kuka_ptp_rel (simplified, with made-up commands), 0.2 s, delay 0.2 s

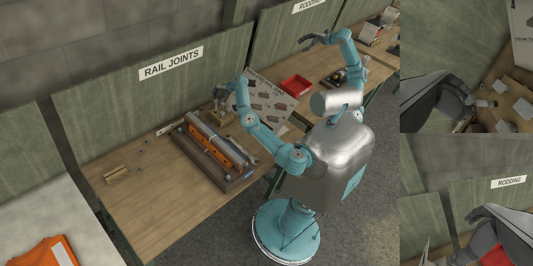R joints 127 62 -60 96 79 -93 87, 549 -332 481, 45 54 -71, 77 -64 0, 83, tips 15 -2 124, 24 96 125, 6 96 125. L joints 97 -1 -63 41 30 -81 28, 736 113 154, 1 34 -94, -100 3 0, 21, tips 15 -29 124, 23 -65 126, 6 -65 125. Torso joints 212. Base. Camera -173 1143 1329, 48 -48 -74, -64 -76 8

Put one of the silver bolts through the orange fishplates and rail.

L: PTP_REL {A1 0.16, A2 6.11, A3 3.26, A4 8.19, A5 3.53, A6 -2.92, A7 -3.24}
L: GRIP(5.8)
